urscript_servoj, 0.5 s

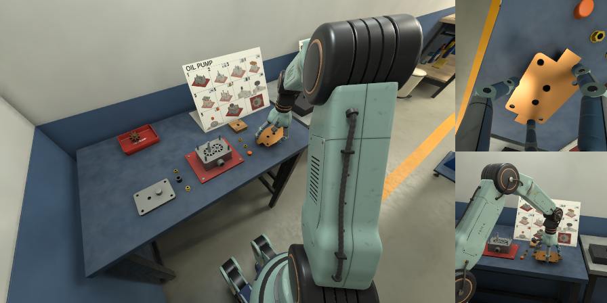R joints 38 20 98 9 54 -43, 382 -300 34, 0 0 -100, 100 1 0, 109, tips 0 -31 150, 68 39 148, -68 39 148. Torso joints 157. Camera 47 167 554, 55 -36 -76, -55 -84 0
servoj([0.6618, 0.3513, 1.7036, 0.1530, 0.9342, -0.7574])
rq_move(59)
set_thumb([0.000, -0.031, 0.150])
set_index([0.068, 0.039, 0.148])
set_middle([-0.068, 0.039, 0.148])
set_torso([0.157])

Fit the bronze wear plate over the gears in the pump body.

servoj([0.5847, 0.2369, 1.7073, 0.1269, 1.0430, -0.6536])
rq_move(86)
set_thumb([0.000, -0.021, 0.147])
set_index([0.056, 0.033, 0.151])
set_middle([-0.055, 0.032, 0.152])
